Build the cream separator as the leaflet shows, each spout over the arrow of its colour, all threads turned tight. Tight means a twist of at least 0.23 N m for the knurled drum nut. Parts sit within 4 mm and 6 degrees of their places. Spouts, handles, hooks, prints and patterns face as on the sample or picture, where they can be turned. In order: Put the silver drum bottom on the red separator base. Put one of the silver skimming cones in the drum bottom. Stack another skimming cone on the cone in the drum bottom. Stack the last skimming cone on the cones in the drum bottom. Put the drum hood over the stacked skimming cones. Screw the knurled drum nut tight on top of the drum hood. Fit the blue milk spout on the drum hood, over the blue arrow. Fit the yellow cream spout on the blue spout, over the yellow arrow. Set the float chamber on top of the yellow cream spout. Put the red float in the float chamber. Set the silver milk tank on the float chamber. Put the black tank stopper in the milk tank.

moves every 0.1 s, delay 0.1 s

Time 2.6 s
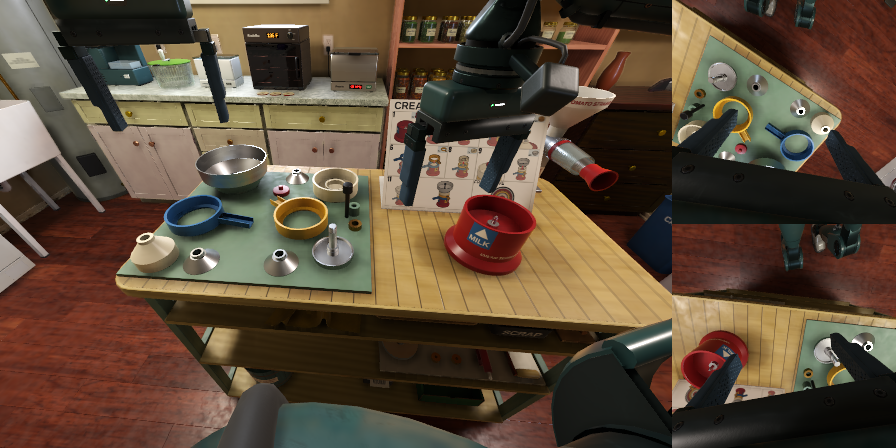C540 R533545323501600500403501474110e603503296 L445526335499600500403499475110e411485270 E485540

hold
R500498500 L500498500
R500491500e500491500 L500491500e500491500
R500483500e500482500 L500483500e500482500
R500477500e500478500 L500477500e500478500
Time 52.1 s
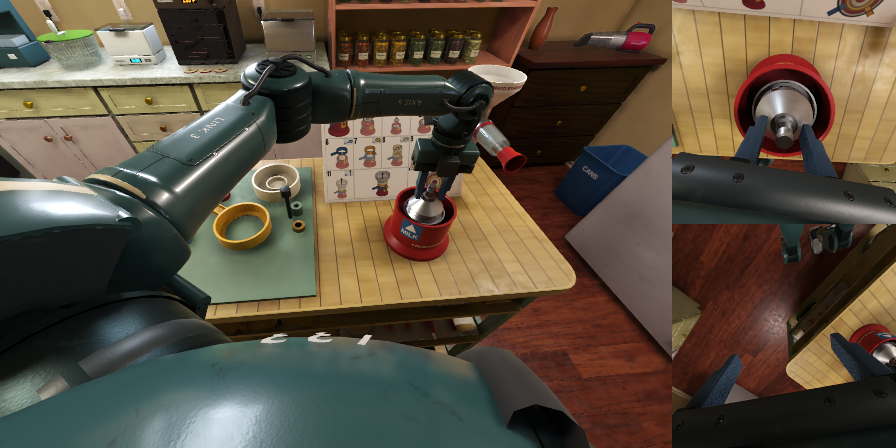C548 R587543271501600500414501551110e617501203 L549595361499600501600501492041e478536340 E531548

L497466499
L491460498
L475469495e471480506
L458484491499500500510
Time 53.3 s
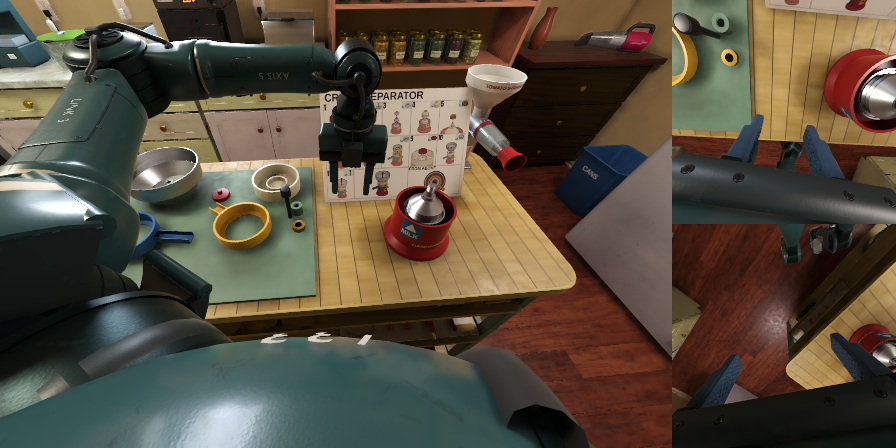C548 R587543271501600500414501551110e617501203 L501583351500600501600500492051e429528342 E531548

L447509488
L447509489
L448509489
L448509488
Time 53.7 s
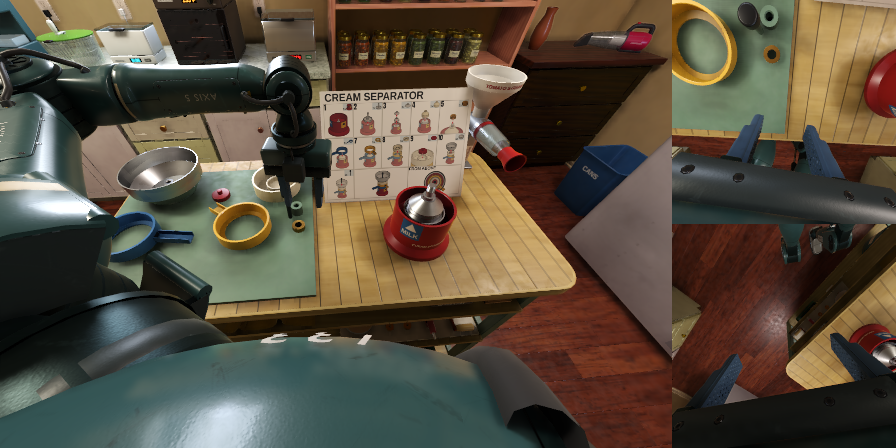C548 R587543271501600500414501551110e617501203 L477587346500600501600500492051e407533332 E531548

L448508488
L447508489500500500500
L448508489
L448509489
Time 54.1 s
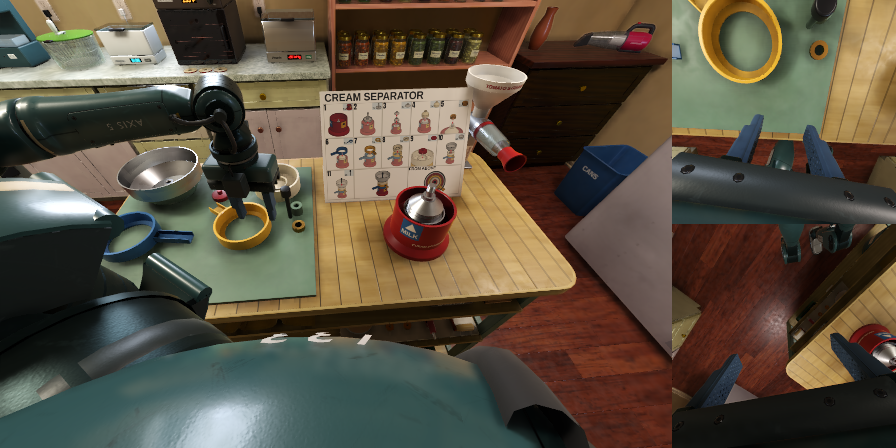C548 R587543271501600500414501551110e617501203 L454591341500600501600500492051e387537314 E531548

L448509489e474511445
L448508489e480512445
L448508489e485511445
L448509490e489508446
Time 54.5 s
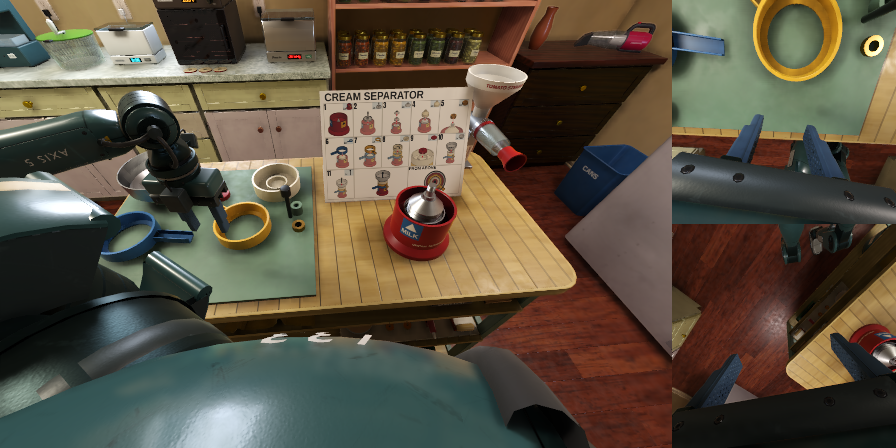C548 R587543271501600500414501551110e617501203 L431595336500600500600500492051e375542289 E531548

L447509490e494504450
L448508489e498504454
L447508489
L448509489
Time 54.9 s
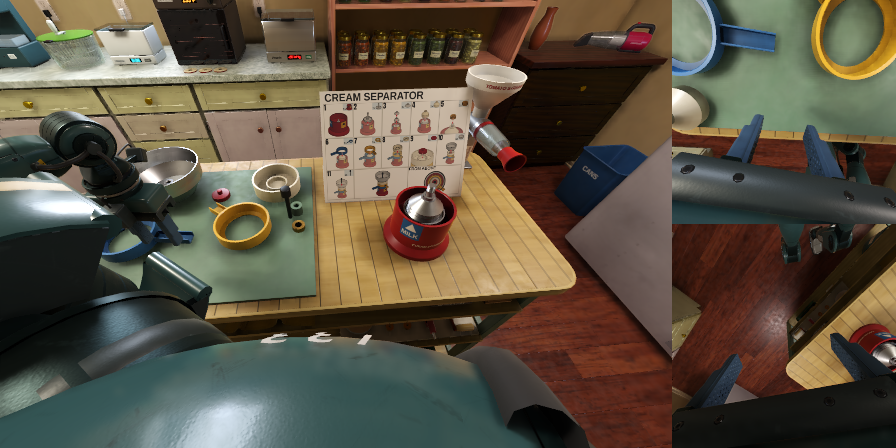C548 R587543271501600500414501551110e616501203 L408599331500600500600500492051e373545267 E531548

L448508490e503501468
L447508490501500501500e504501473
L447509489e505502478
L450508489e504501484
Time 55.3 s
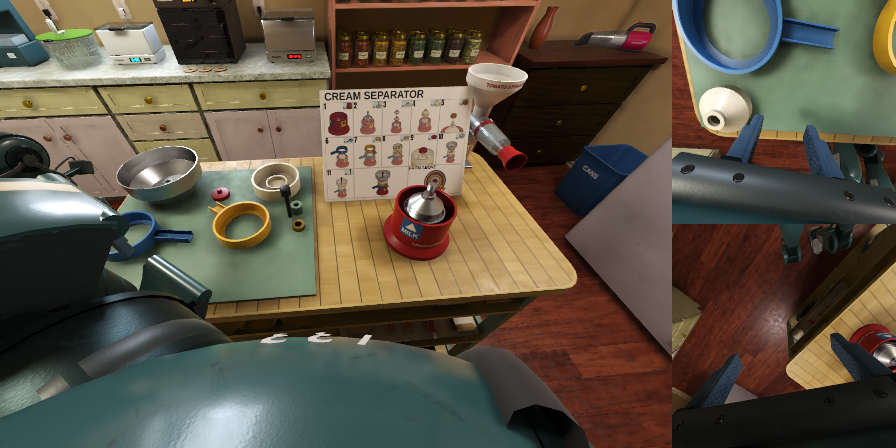C548 R587542271501600500414501551110e616501203 L385602326500600500600500492051e374544253 E531548

L456508491e502499491
L462506492e501499495
L469504493e501501497
L476504495
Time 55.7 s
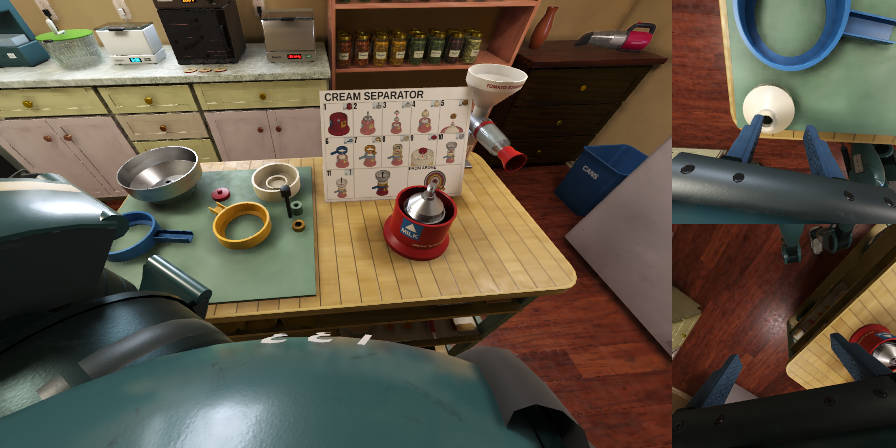C548 R587543271501600500414501551110e616501203 L368605322500600500600500492051e375545248 E531548

L486503497
hold
hold
hold
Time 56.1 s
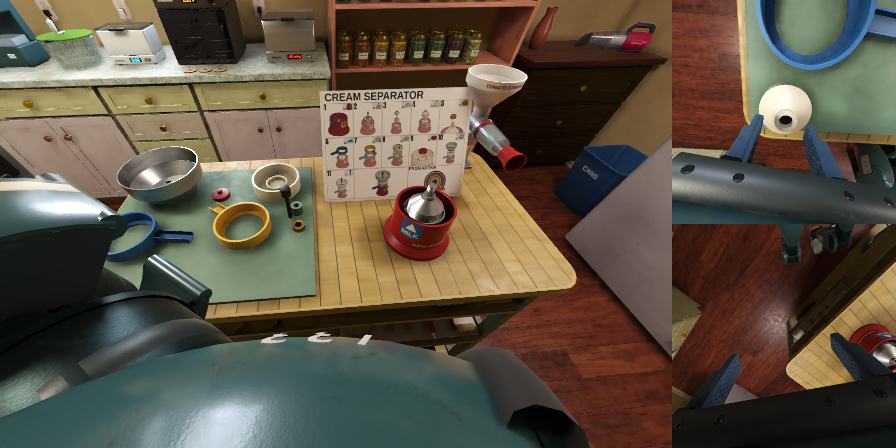C548 R587543271501600500414501551110e616501203 L361607321500600500600500492051e375545247 E531548

L501505500
L502511499
L503514498
L502514499
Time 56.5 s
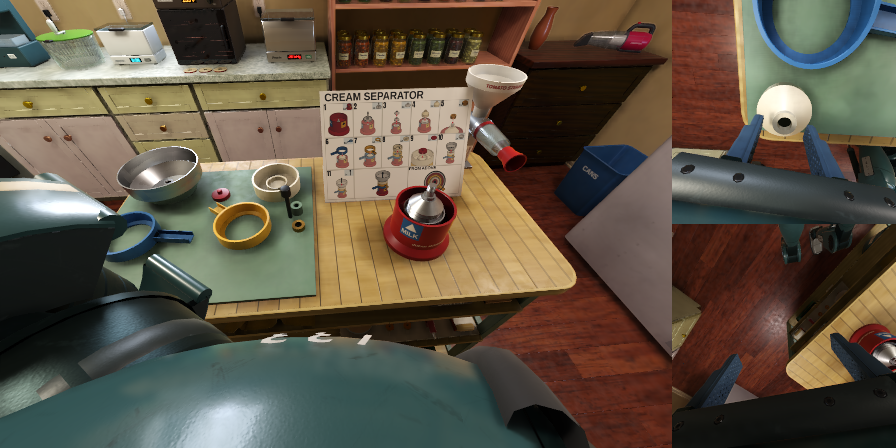C548 R587543271501600500414501551110e616501203 L362610320500600500600500492051e375545247 E531548

L501511499
L500507500
L500504500
Le501505499
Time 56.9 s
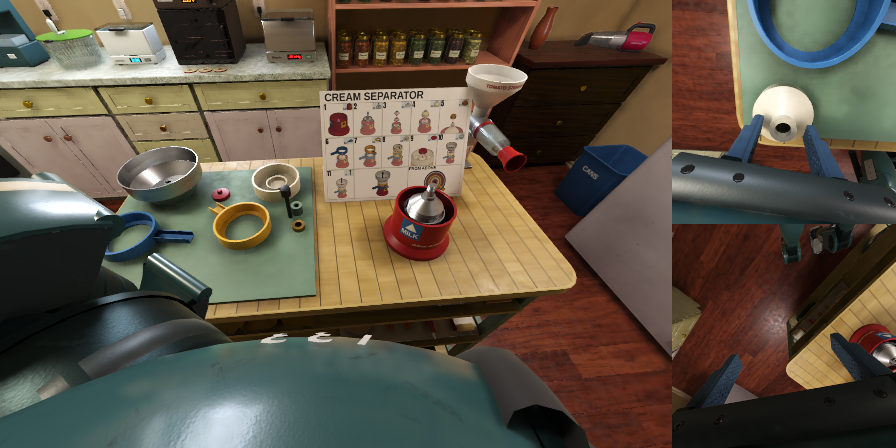C548 R587543271501600500414501551110e616501203 L362614320500600500600500492051e376546247 E531548

hold
L500500500500500500460
L500500500500500500460
L500500500500500500460
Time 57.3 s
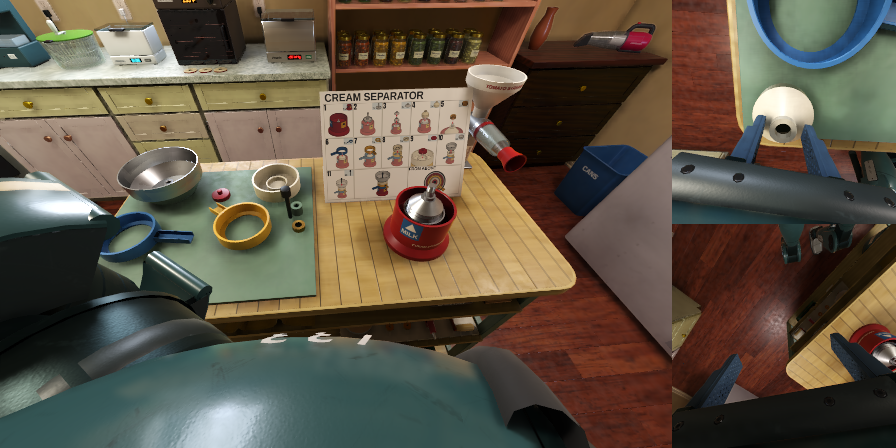C548 R587543271501600500414501551110e617501203 L362614320500600500600500492045e376548247 E531548

L500500500500500500464
hold
hold
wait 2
L502491500
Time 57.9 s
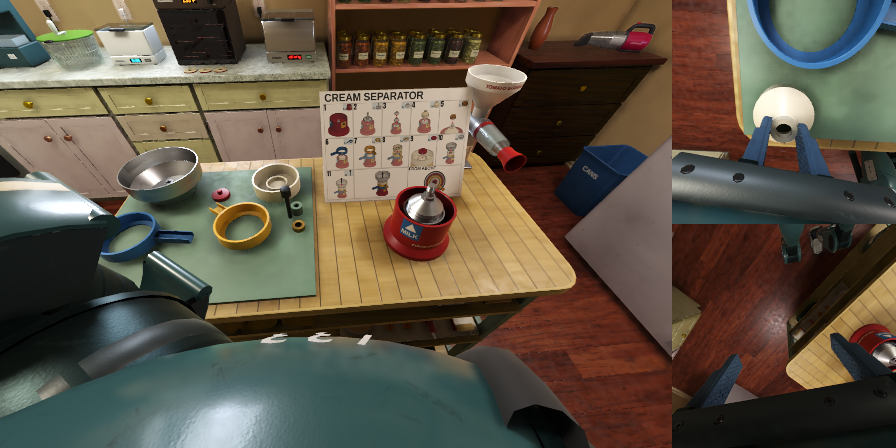C548 R587543271501600500414501551110e616501203 L362614320500600500600500492030e376548247 E531548

L506480501
L518473505
L532470507e499494501
L542475510
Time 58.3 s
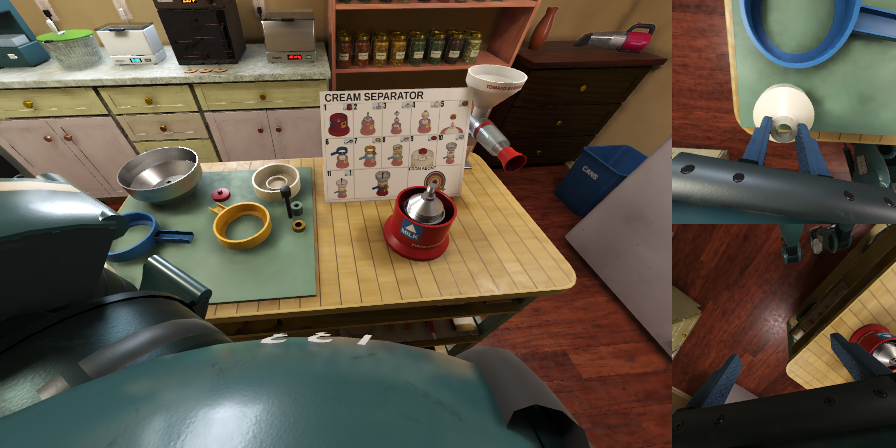C548 R587543271501600500414501551110e617501203 L368605321500600500600500492030e376545247 E531548

L547482511
L550486511e496498516
L552488511e496501522
L552489511499500499500e495500527
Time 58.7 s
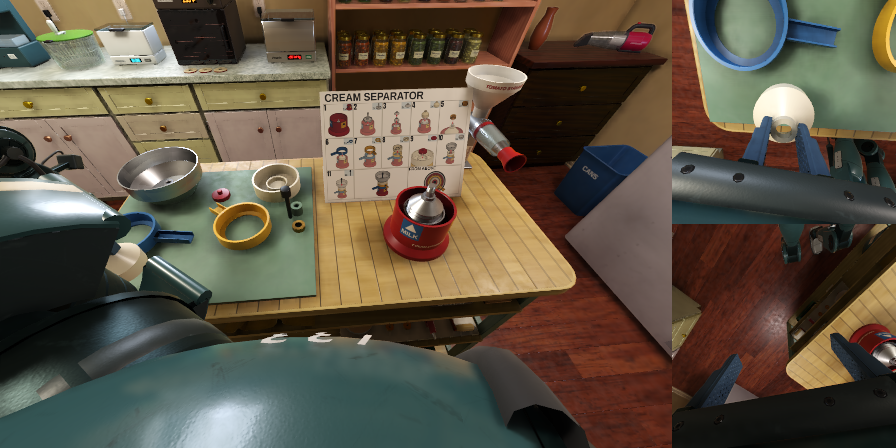C548 R587543271501600500414501551110e617501203 L389597326499600501600501492030e374543251 E531548

L551489511e496500533
L552489511
L552489512
L551489511
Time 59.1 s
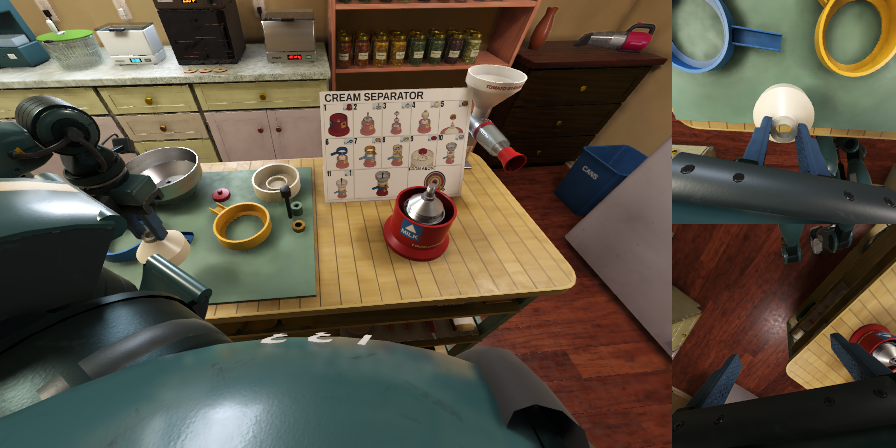C548 R587543271501600500414501551110e617501203 L412593331499600500600501492030e373543265 E531548

L551489511
L551489511
L551489511
L552489511
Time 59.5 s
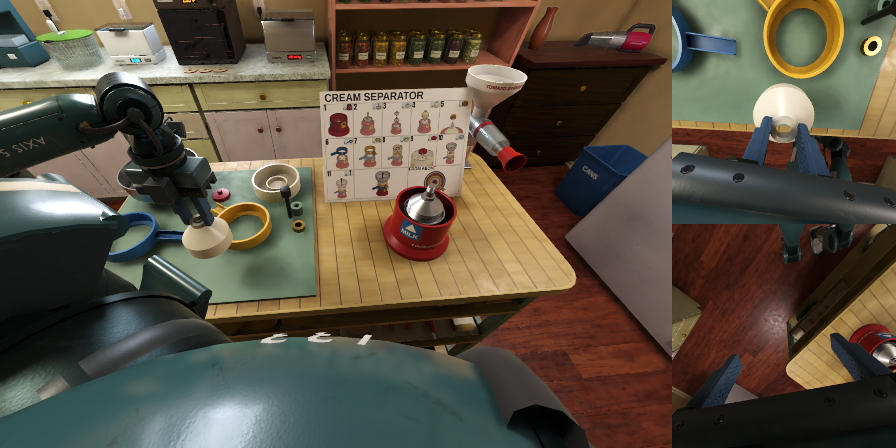C548 R587543271501600500414501551110e617501203 L434588336499600500600501492030e375540287 E531548

L552489511
L550490511
L551489511
L551489512
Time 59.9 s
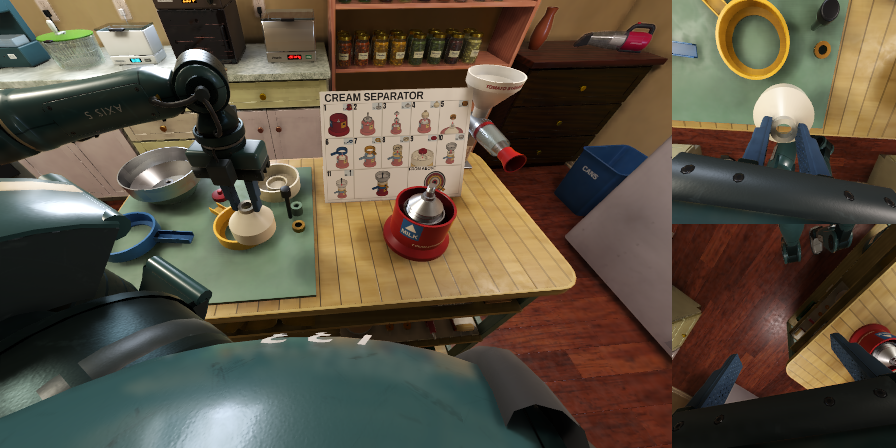C548 R587543271501600500414501551110e617501203 L457583341499600501600501492030e386537311 E531548

L551489512e541489541
L551489511e543486536
L551488511500500500500
L551489511
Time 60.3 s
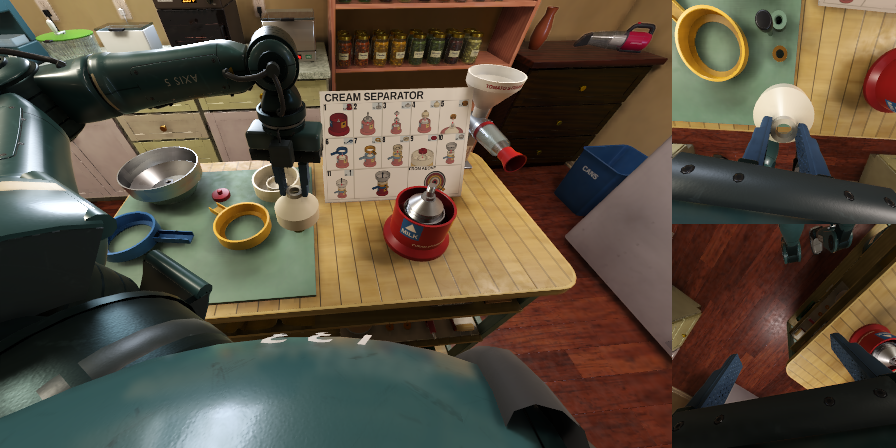C548 R587543271501600500414501551110e617501203 L480578346500600501600501492030e404532330 E531548

L552489512
L552489512
L551489512
L550489512
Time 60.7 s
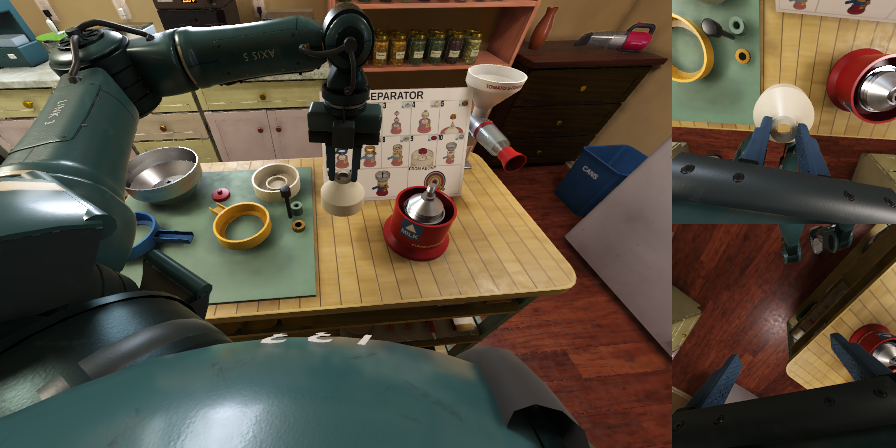C548 R587543271501600500414501551110e616501203 L502573351499600500600501492030e426528341 E531548

L551489512
L551489512
L551489512
L552488512
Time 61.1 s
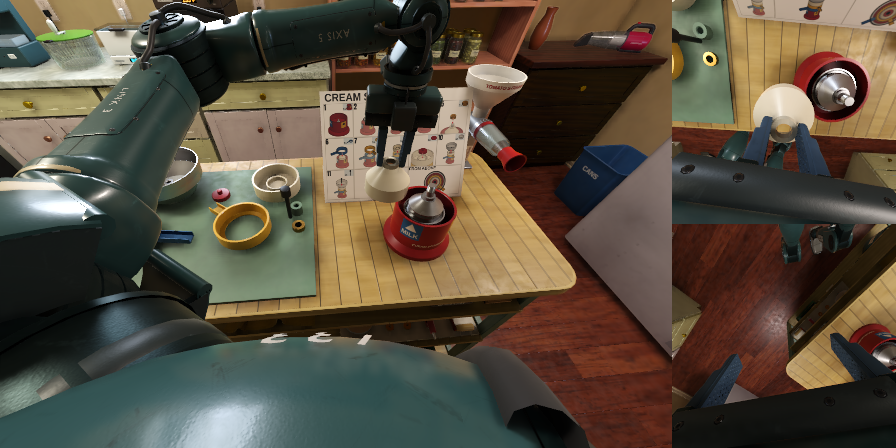C548 R587543271501600500414501551110e616501203 L525568356499600500600501492030e449525344 E531548

L550491512501501499500
L544504511
L536519510
L521531507
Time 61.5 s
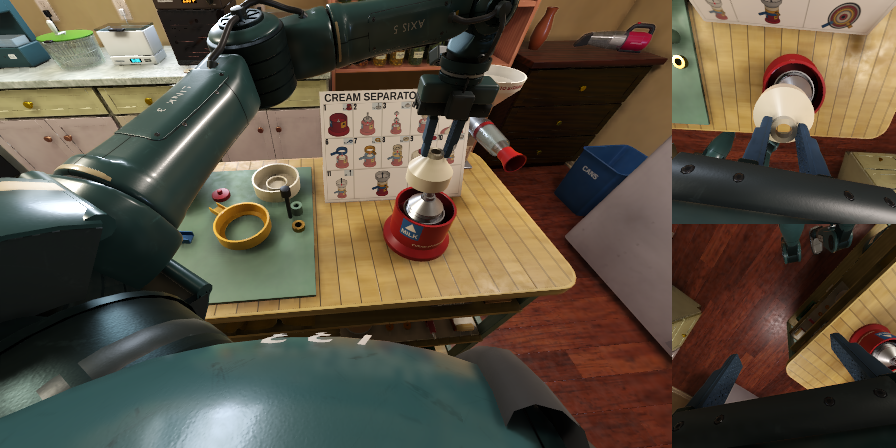C548 R587543271501600500414501551110e616501204 L546568360499600500600500492030e472524341 E531548

L507536503
L500531502
L499521501
L499510500
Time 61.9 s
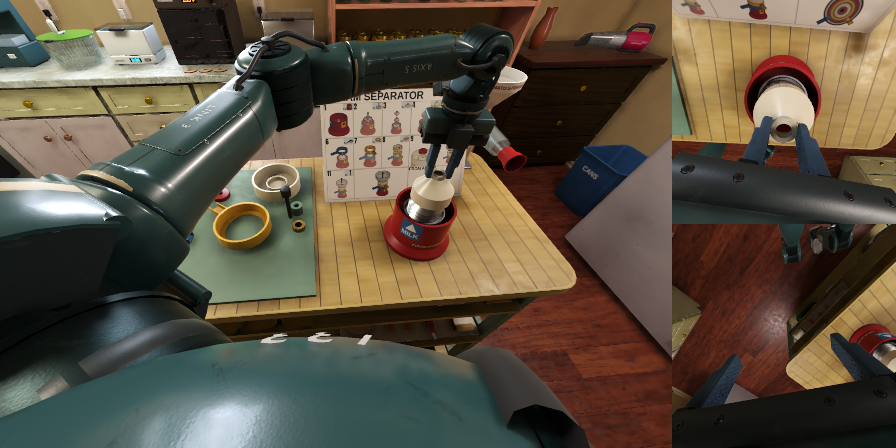C548 R587543271501600500414501551110e617501203 L550581362500600500600500492030e478530339 E531548

hold
hold
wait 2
L500504501
L499508502501500500500
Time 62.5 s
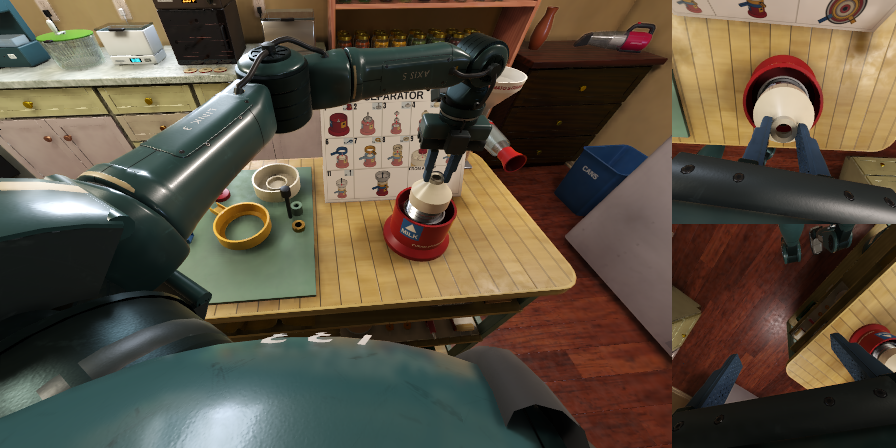C548 R587543271501600500414501551110e616501203 L549583362500600500600500492030e478532340 E531548

L499509501
L499508500
L500512500
L500516500
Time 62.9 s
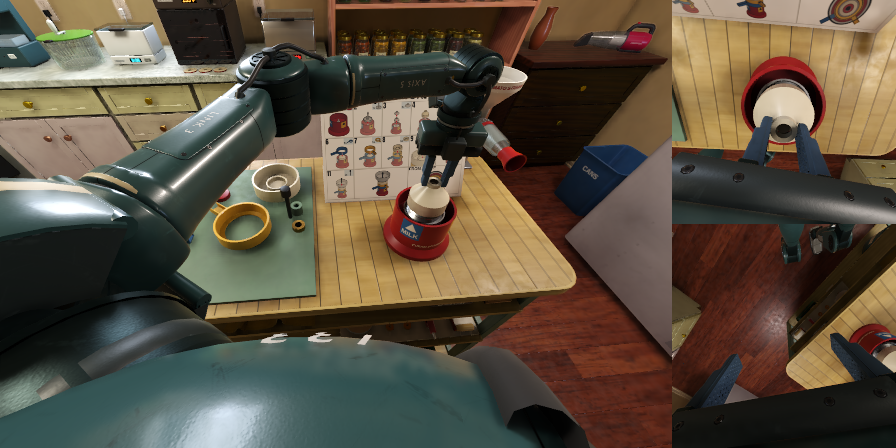C548 R587543271501600500414501551110e616501203 L549586362500600501600500492030e477533340 E531548

L500514500
L500509500
L500504500
hold
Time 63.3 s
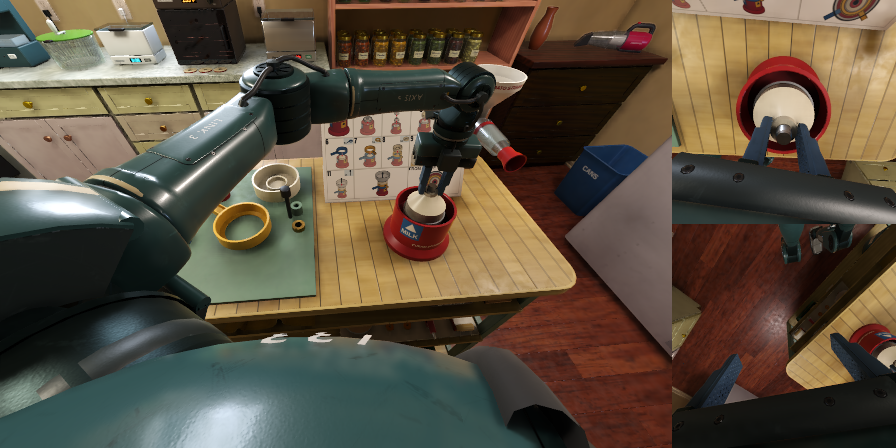C548 R587543271501600500414501551110e616501203 L549592362500600501600500492030e477536340 E531548

hold
R500500500500500500489 L500502500500500500514
R500500500
hold
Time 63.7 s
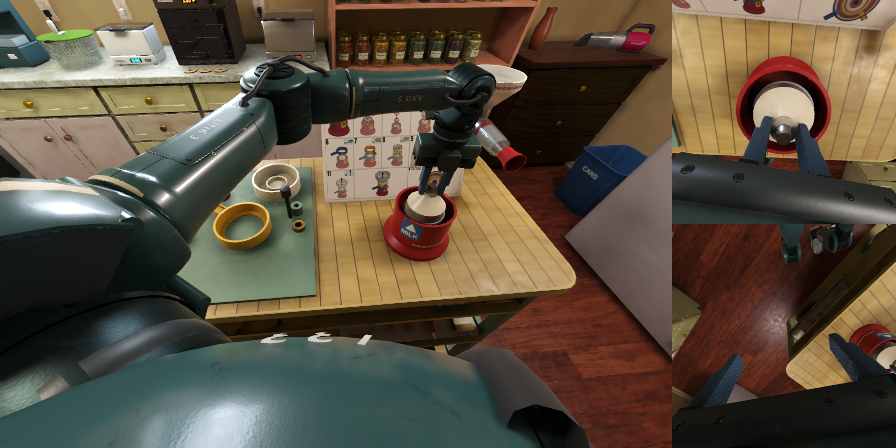C548 R587543271501600500414501551102e617501203 L549593362500600501600500492035e477536340 E531548

hold
L500498500
R499503502500502503500 L500489500
R498506504499505506500 L499478500
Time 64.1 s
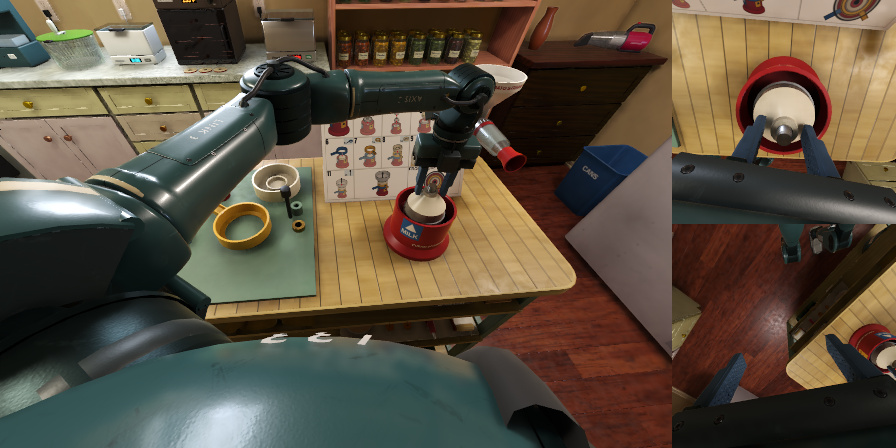C548 R586543271500600500414500551099e617501203 L549592362500600501600500492044e477536340 E531548

R498509506499509509500 L496466500500499500500
R496512508499512512500 L489462501500496500508
R495513508499513513500 L473480502499491500500e472485507
R495513509499513513500 L457504503499487500500e455496511
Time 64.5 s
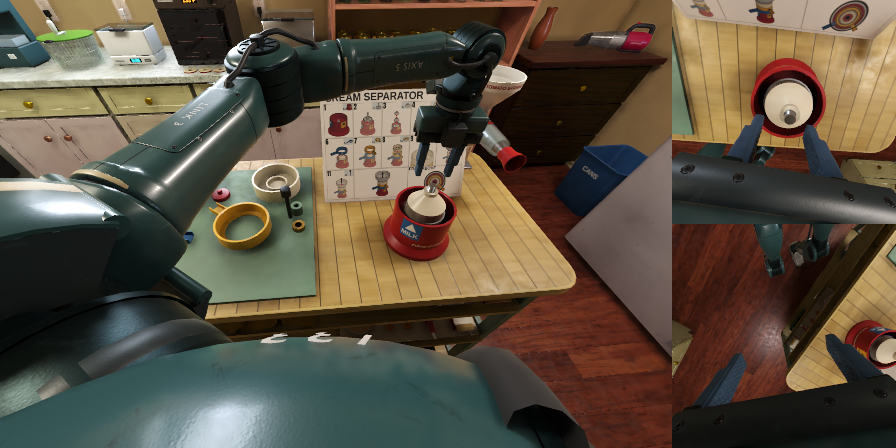C548 R585548274485599499423489563099e618504204 L545578362500600501600500496053e475530341 E531548

R494513511499513513500 L451520503499485500500e449507510
R494513511499513513500 L452526503499485500500e452513507
R496512510499513513500 L453527503499486501500
R495512510499513514500 L452527502500486501500
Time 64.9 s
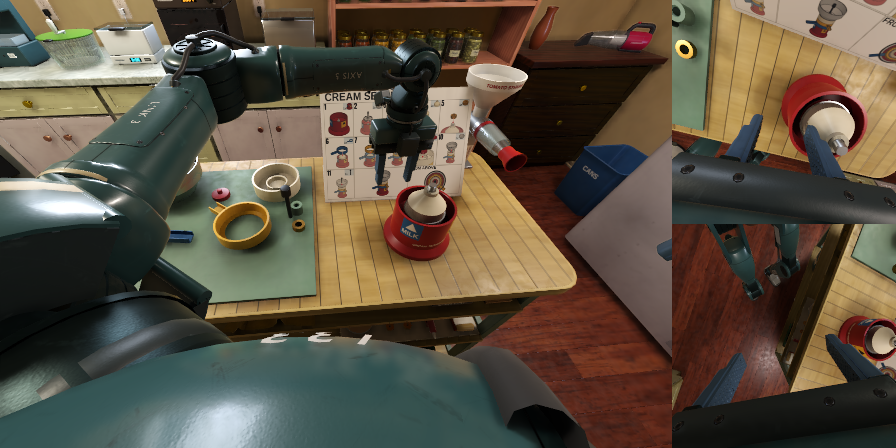C548 R583553279466594503441476577099e620508204 L524587364500600501598500518052e454531345 E531548

R494512510499513514500 L452527502500485500500
R495512511499513513500 L453527503499485500500
R495512511499513513500 L452527503499485501500
R494512511499512513500 L452527503500486501500
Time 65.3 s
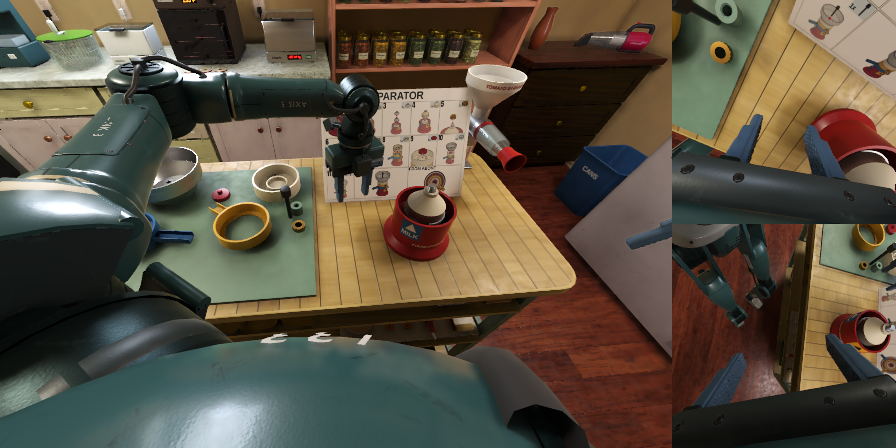C548 R580558284448585510463468587099e622514204 L503599365500600500592500540052e434537344 E531548

R494511512499513513500e502508499 L452527503500486500500
R494511512499513513500 L454526503500486500500
R495511512499513513500 L457524503500486500500
R495512512499513513500 L461522502500488500500
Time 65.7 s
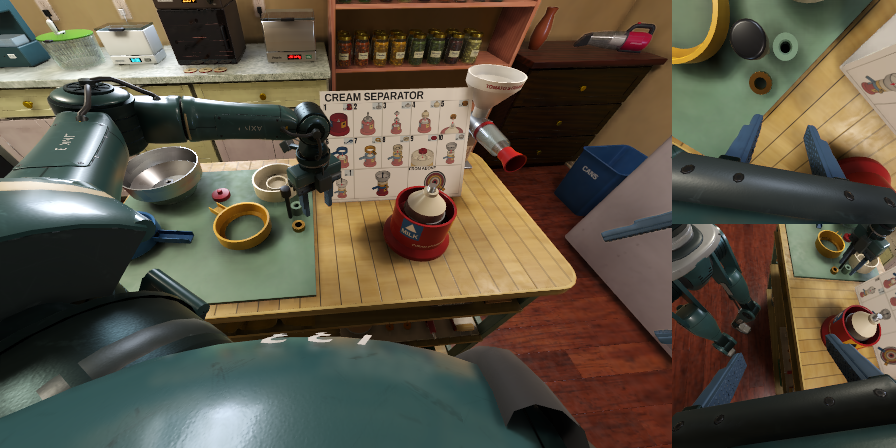C548 R578563289435573520488465593099e623518203 L483611367500600501581500559052e417541338 E531548

R495511512499513513500 L470516502500491500500
R494511512499513513500 L481511501500494500500
R494511513499512513500 L491505501
R495511513499512513500
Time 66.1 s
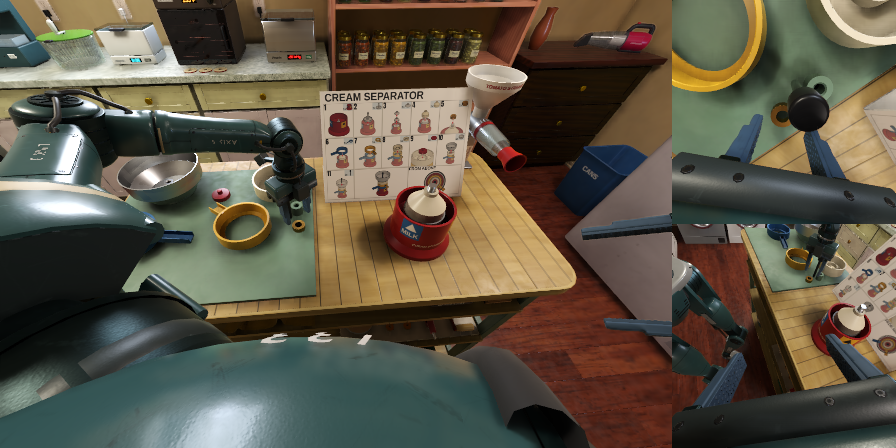C548 R575568295426559532514466593099e625524203 L471617367500600501573499568052e408543333 E531548

R495511513499513514500
R494510513499513513500
R494510514499513513500
R494511514499513513500
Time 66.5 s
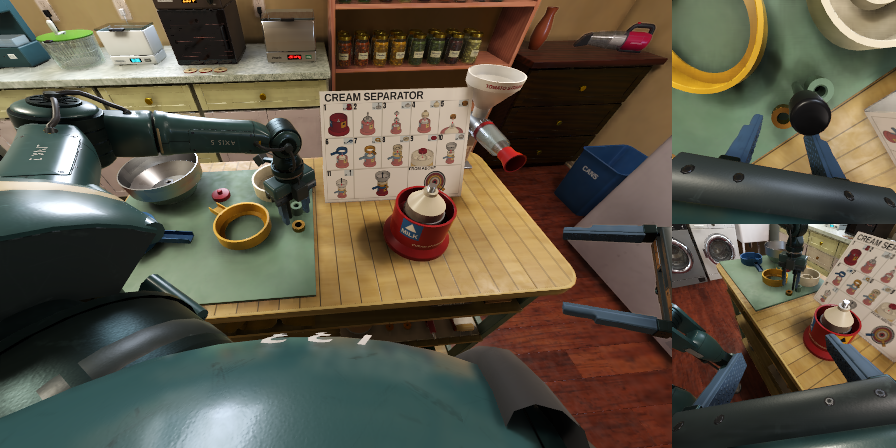C548 R572573301423544546538474589099e625529203 L471617367500600501573499568052e407543332 E531548

R495511513499513513500
R495511514499513513500
R494511514499513513500
R494511513499513513500
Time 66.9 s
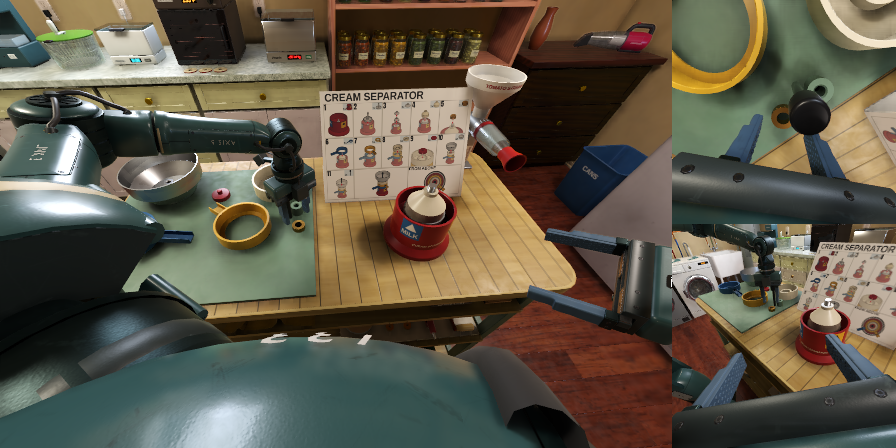C548 R570578307426530560559485580099e626536204 L471617367500600501573499568052e407543332 E531548

R495510512499512512500
R496508511499510510500
R498506508499507507500
R499504505500505505500
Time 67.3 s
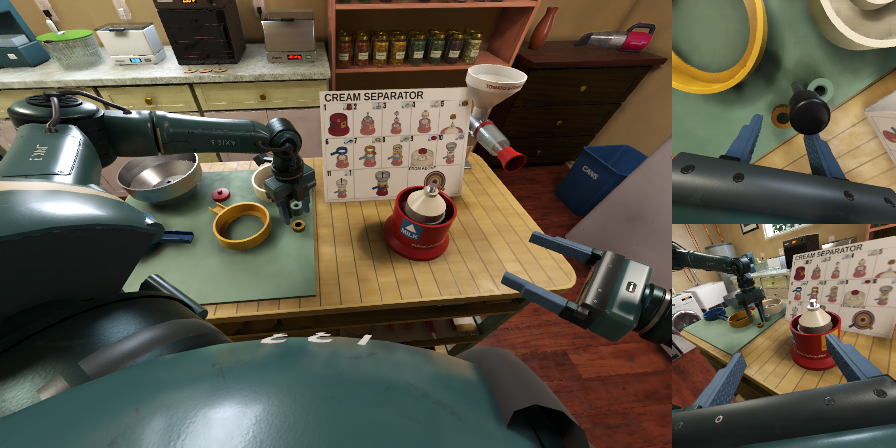C548 R568582312433519572573498569099e626544205 L471617367500600501573499568052e407543332 E531548

R499502502500503502500
hold
hold
hold
L500510499
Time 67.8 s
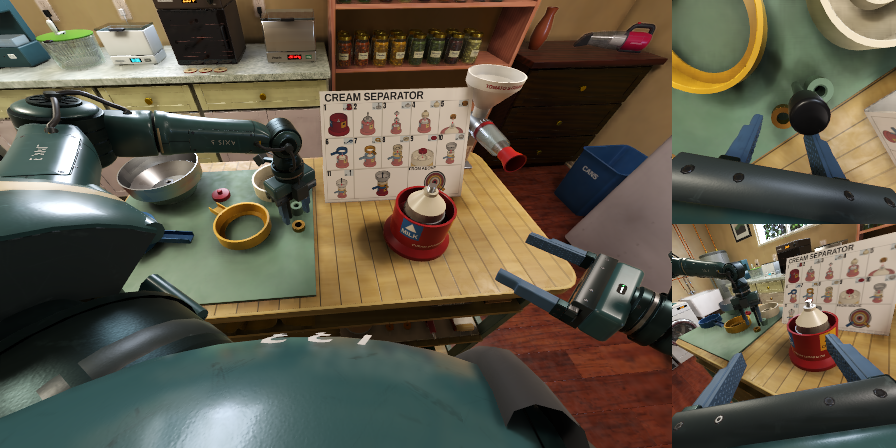C548 R567583313435517574575500566099e625547205 L471617367500600501573499568052e407543332 E531548

L501519498
L501521498
L501518499499499500500e505502503
L500514500
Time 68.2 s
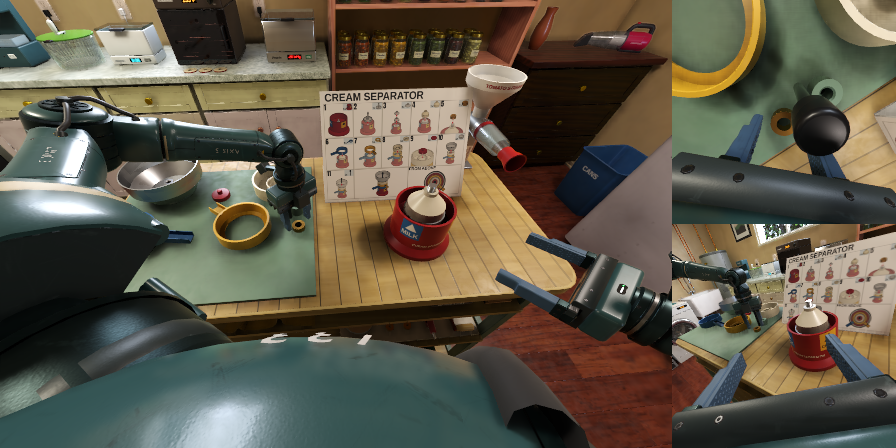C548 R568583313435517574575500566099e625547205 L471624367500600501573500568052e409545333 E531548

L500509500500500500500
L500505500
hold
hold
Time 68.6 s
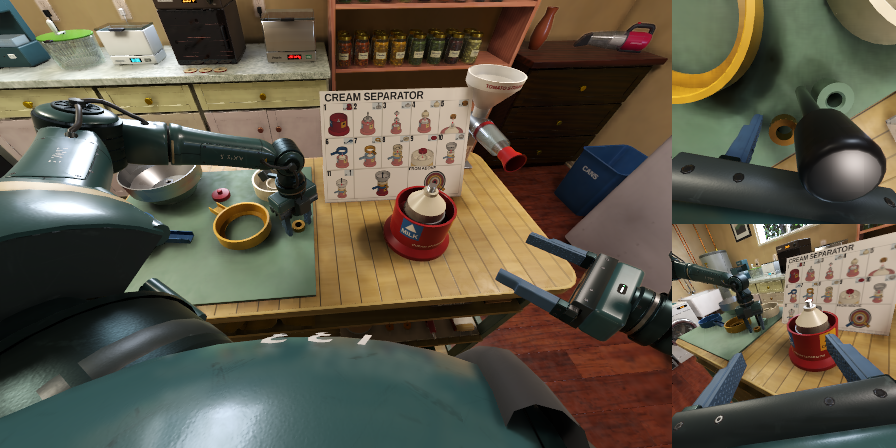C548 R568582313435517574575500566099e625547205 L471628367500600500573500569052e410545334 E531548

L500501500500500500460
L500501500500500500460
L500501500500500500460
L500501500500500500460
L500501500500500500467
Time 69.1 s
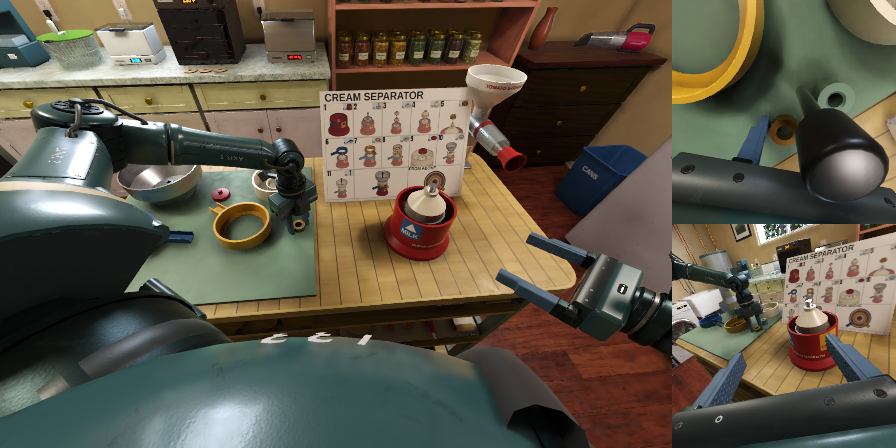C548 R568582313435517574575500566099e625547205 L471628367500600500573500569033e410545334 E531548

hold
hold
hold
R500500511e501497511 L503492500
R500501523 L508482500500499500500
